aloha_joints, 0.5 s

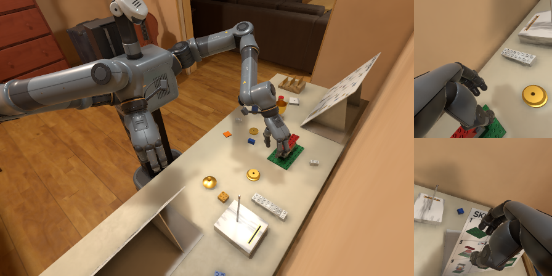R joints 116 90 -88 111 -94 86 -113, 514 -225 1065, 1 0 -100, 91 -40 1, 44, tips 17 17 123, 26 77 124, 6 77 125, -13 40 66. L joints 92 73 -98 110 66 -45 58, 647 179 874, 0 0 -100, -98 22 0, 41, tips 17 -23 123, 27 -81 125, 6 -80 124, -13 -40 66. Torso joints 518. Base. Camera 903 -375 1512, -54 46 -70, 69 72 -6
[1.602, 1.272, -1.708, 1.916, 1.159, -0.778, 1.006, 0.42, 0.017, -0.023, 0.123, 0.027, -0.081, 0.125, 0.006, -0.080, 0.124, -0.013, -0.040, 0.066, 2.020, 1.579, -1.528, 1.940, -1.641, 1.496, -1.969, 0.46, 0.017, 0.017, 0.123, 0.026, 0.077, 0.124, 0.006, 0.077, 0.125, -0.013, 0.040, 0.066, 0.518, 0.000, 0.000, 0.000]

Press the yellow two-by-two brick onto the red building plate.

[1.600, 1.169, -1.671, 1.881, 1.331, -0.660, 0.646, 0.49, 0.016, -0.015, 0.123, 0.027, -0.079, 0.124, 0.006, -0.078, 0.124, -0.013, -0.040, 0.066, 2.019, 1.580, -1.529, 1.941, -1.642, 1.494, -1.967, 0.46, 0.017, 0.016, 0.123, 0.027, 0.077, 0.124, 0.006, 0.078, 0.124, -0.013, 0.041, 0.066, 0.520, 0.000, 0.000, 0.000]
